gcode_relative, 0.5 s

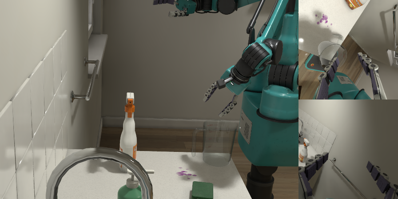R 493 -146 491, 86 51 -7, 51 -81 28, 116. L 320 333 225, 31 -50 -81, 69 -47 55, 64. Camera 644 1765 720, -6 -95 -32, -100 5 5

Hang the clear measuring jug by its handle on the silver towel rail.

T2 G91 G1 X-26.9 Y20.0 Z-11.1 A15.2 B-6.3 C-13.5 S55.6
